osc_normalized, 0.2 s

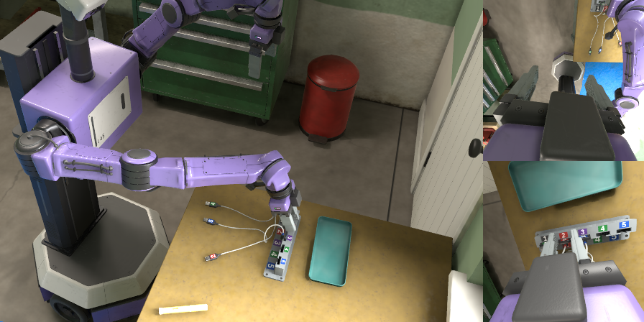R 721 -21 65, 36 6 -93, 16 -99 0, 30. L 522 155 424, 0 0 -100, 0 -100 0, 94. Camera 959 -1032 1407, -25 63 -73, 90 43 6

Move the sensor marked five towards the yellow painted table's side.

[0.002, -0.015, 0.113, 0.000, 0.000, 0.000, 0.36, 0.000, 0.000, 0.000, 0.000, 0.000, 0.000, -1.00]
